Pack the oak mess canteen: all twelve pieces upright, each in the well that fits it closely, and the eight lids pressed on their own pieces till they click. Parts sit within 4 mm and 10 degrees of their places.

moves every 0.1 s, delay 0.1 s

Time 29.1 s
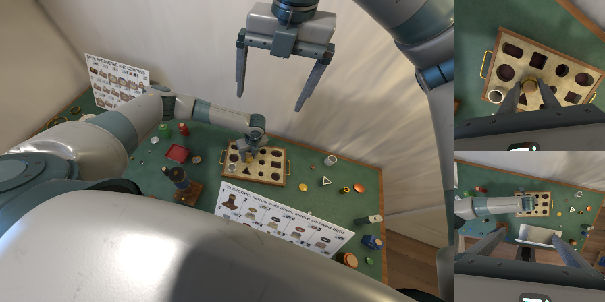C561 R526577329500600499594500467128e601545317 L528694349500600500594500534047e447602352

L489467503500501500500
L476475508500503500500
L459483515500504501500
L446487520500505501500
L437490522500505500500e442481500
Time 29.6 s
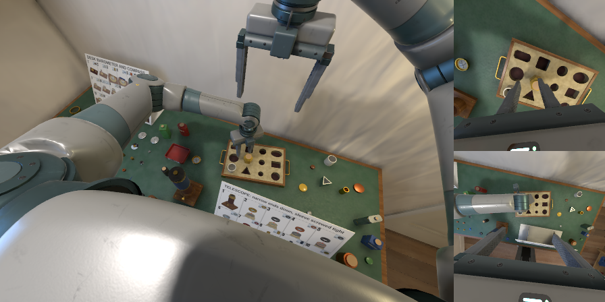C561 R526577329500600499594500467128e601545317 L520683353500600500595500531047e439595356

L433491524500505500500e439479497
L432491524500505500500e440478494
L433492524500505500500e442479490
L433492524500504501500
L433492524500504501508
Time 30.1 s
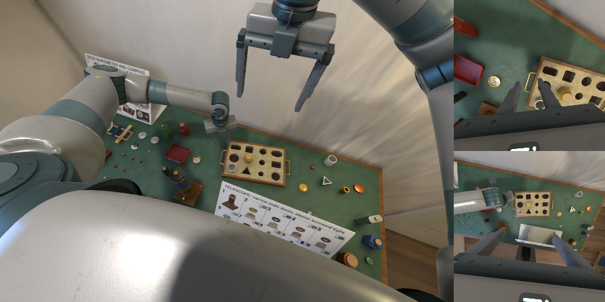C561 R526577329500600499594500467128e602545317 L493679363501600500597499524047e414587354

L433492524500504501500
L433493525500504500500
L433493524500504500500e456480481
L433493524500504500500
L433493524500504500500
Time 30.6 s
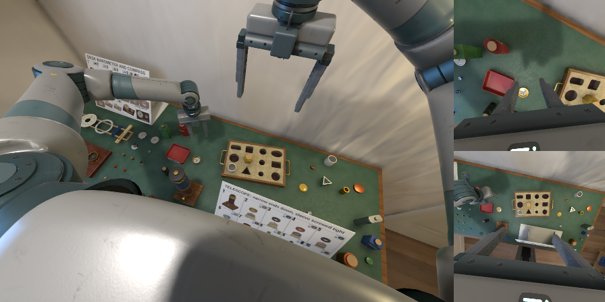C561 R526577329500600499594500467128e602546317 L465677374500600500598500518055e392579346

L433494524500504501500
L433494524500504501500
L433495524500504501500
L433495524501505500500e476487482
L436496523501505500500e480489484
